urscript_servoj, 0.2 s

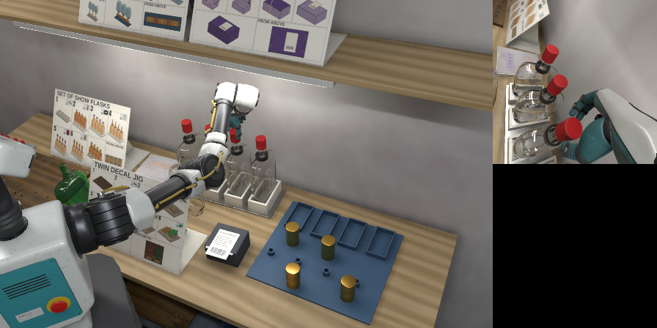R joints 50 52 50 53 -79 -33, 503 -653 312, 0 0 -100, 100 4 0, 43, tips 15 18 124, 24 76 125, 6 76 125, -10 40 66, -21 39 59. Torso joints 450. Base. Camera -814 -246 1328, 72 -24 -65, -38 -92 -8
servoj([0.8688, 0.9106, 0.8780, 0.9255, -1.3725, -0.5807])
rq_move(141)
set_thumb([0.015, 0.018, 0.124])
set_index([0.024, 0.076, 0.125])
set_middle([0.006, 0.076, 0.125])
set_ring([-0.010, 0.040, 0.066])
set_little([-0.021, 0.039, 0.059])
set_torso([0.450])
set_base([0.000, 0.000, 0.0000])

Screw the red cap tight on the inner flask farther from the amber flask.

servoj([0.9130, 0.9006, 0.8256, 0.9260, -1.3904, -0.6554])
set_index([0.024, 0.075, 0.125])
set_little([-0.022, 0.039, 0.060])
set_base([0.000, 0.000, -0.0001])
